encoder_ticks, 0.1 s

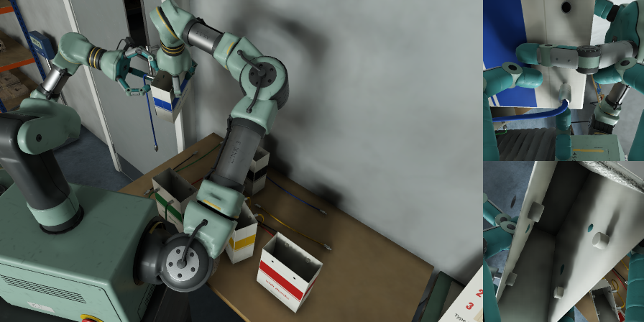R joints 128 17 -97 84 -101 94 -41, 557 -5 1338, 42 18 -89, -10 -96 -24, 66, tips 0 -49 146, 32 19 145, -30 23 146. L joints 75 32 -34 93 -87 84 -48, 515 42 1360, 1 -97 -24, 8 -23 97, 54, tips 0 41 133, 27 -16 133, -28 -16 133. Torso joints 451. Base. Camera -229 -338 1801, 73 11 -68, 20 -98 6
3506,2236,943,3002,897,3114,1581,66,0,-49,146,32,19,145,-30,23,146,2907,2412,1656,3108,1061,3006,1501,54,0,41,133,27,-16,133,-28,-16,133,451,0,0,2048

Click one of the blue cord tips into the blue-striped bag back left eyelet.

3508,2235,942,3007,893,3113,1584,52,0,-37,145,32,13,144,-26,13,144,2916,2416,1651,3100,1062,3017,1498,53,0,38,135,28,-16,133,-28,-16,133,451,0,0,2048
